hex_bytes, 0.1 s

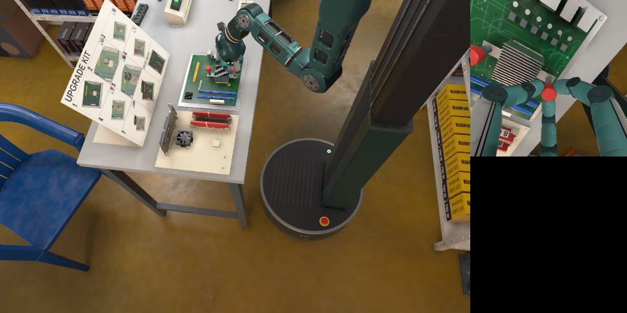R -83 902 758, 1 100 -1, 99 -1 -15, 15, tips 0 -16 151, 15 8 152, -13 8 152. Base. Camera 968, -8 91 41, 100 9 0

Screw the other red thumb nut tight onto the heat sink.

80080080080E7FC80AE2E8007EB80781B8148087E4815809800800800
